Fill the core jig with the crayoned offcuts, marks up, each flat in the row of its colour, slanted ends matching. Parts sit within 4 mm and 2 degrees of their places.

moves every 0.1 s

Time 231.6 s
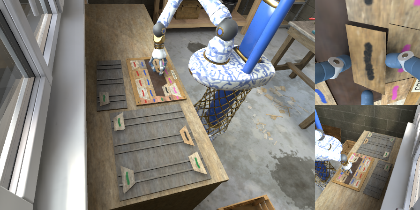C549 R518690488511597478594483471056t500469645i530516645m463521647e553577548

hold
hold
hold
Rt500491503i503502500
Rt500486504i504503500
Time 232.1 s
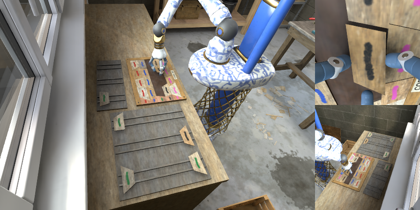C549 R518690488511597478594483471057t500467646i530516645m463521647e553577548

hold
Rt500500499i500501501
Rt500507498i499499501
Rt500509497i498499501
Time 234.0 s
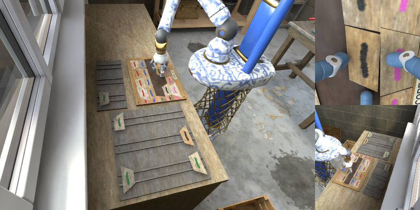C549 R520692489508599507595495469061t500465647i531518646m461521646e543567530

R499501506m504504500e501504506
Rm504503500
Rt500500499m504500500
R502501498m502497501
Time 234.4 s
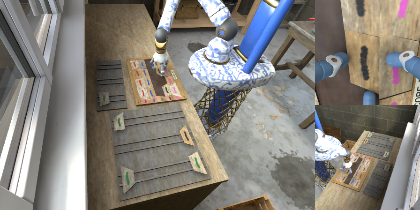C549 R519692490508599507595495469061t500465647i531518646m464524646e544568531

R503501497m501494501
R502501497m499493501
Rm496494501
R498501499t500500501m492496501
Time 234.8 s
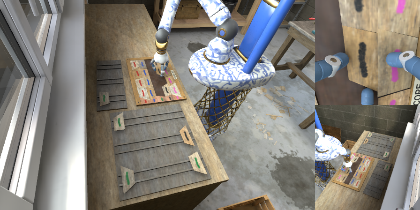C549 R520692489508599507595495469058t500464646i531518646m466519647e543568531

R496500499m489499500
Rm488504500
R498501499m490508499
Rm495512499
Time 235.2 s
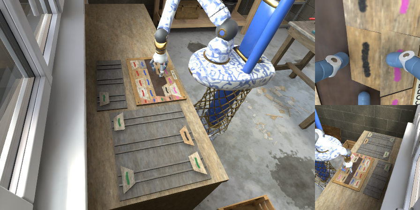C549 R519692489508599507595495469063t500464647i531518646m457520646e543568531

Rm502512499
Rm510508500
Rm515502500
R500499500m512498500
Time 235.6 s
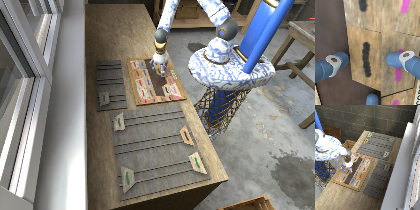C549 R519692489508599507595495469064t500464647i531518646m464531646e543568531

R500495500t500500499m507497500
R501490499500501500500
R502486495500505500500
R504484488501510501500
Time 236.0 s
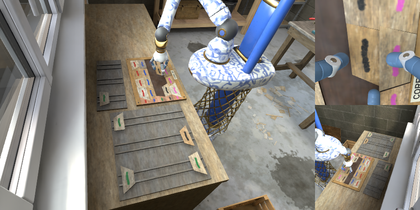C549 R519688488508599507594495466059t500464646i531518646m470529646e545566530

R506484477501517501500
R509487467501524502500
R512493458501531503500
R514497452501536503500e489492462
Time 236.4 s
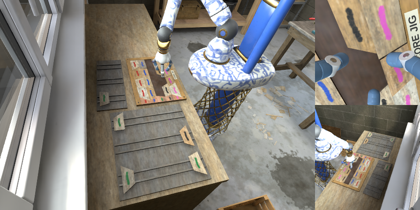C549 R522683476507600507579499438059t500464646i531518646m470528646e543560519

R515499450501539503500e488495459
R515500450500539503500
R514500450500539503500
R514500450500539503500
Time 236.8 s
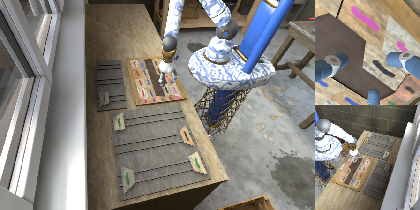C549 R527683455506600506534503406059t500464646i531518646m470528646e538557501

R515499449500539503500
R515499449500539502500
R515499449500539502500
R514500450500539502500e505503458
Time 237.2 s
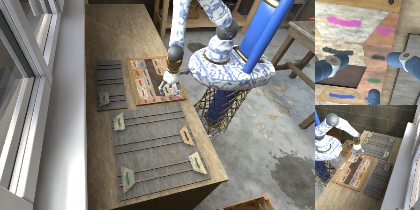C549 R532683433504600504479505402059t500464646i531518646m470528646e538557481

R515500450500539502500e507504459
R515500450499539502500e510504459
R515499451499539502500e513504459
R515499450499539502500e515505460
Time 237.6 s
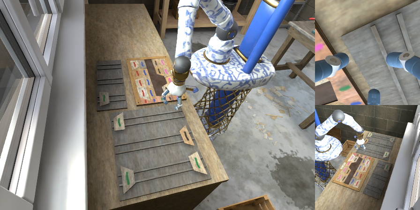C549 R537683412503600503430504429059t500464646i531518646m470528646e541558463

R515500450499539502500e516507461
R514500450499539502500e517509462
R514501450499539502500e518511463
R514504451499538502500e519514463
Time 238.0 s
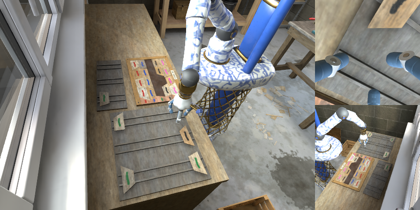C549 R542683391502600502403502477059t500464646i531518646m470528646e547562447

R513507455498535502500e518515467
R511508463498529501500
R508507473498521501500
R505505482499514501500
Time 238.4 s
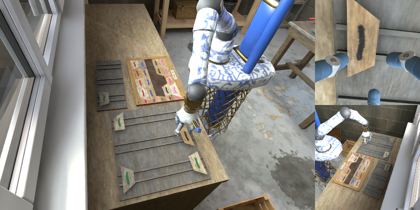C549 R546686375500600501402500519059t500464646i531518646m470528646e553569434

R503503492499507500500
R500501498
hold
hold
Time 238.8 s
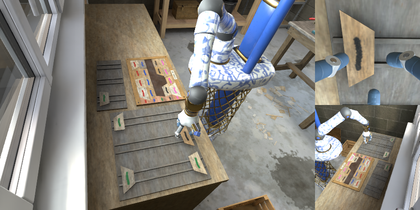C549 R547687373500600500403500525059t500464646i531518646m470528646e554570433

hold
Rt500500501m496495501
Rm494494501
Rm494495500
Rm496497500
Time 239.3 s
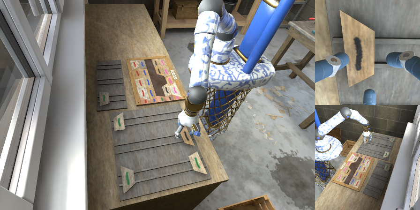C549 R547687373500600500403500525059t500464647i531518646m465523647e554570433

hold
hold
Rm499500500
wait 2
R504502501
R507504502
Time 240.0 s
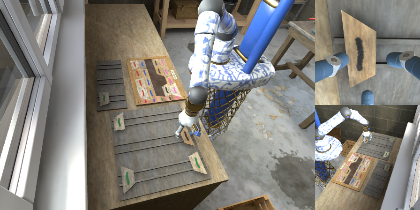C549 R548688373500600500403500525060t500464647i531518646m463521647e554570433

R507506503
R505506503
R503507502
R501507501
